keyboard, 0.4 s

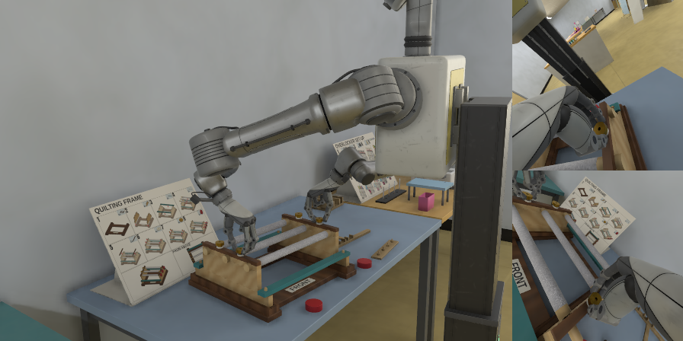R 206 557 1674, 0 100 -2, -95 1 32, 19, tips 15 32 134, 26 67 135, 6 67 135, -11 46 60. L -63 556 1406, 1 100 1, -88 1 47, 20, tips 15 -31 134, 26 -67 135, 7 -68 135, -11 -47 60. Base. Camera 739, -1 22 98, 100 3 0

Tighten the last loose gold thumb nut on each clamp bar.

R> e33 x15 thumb -1 0 0 L> s1 e33 x15
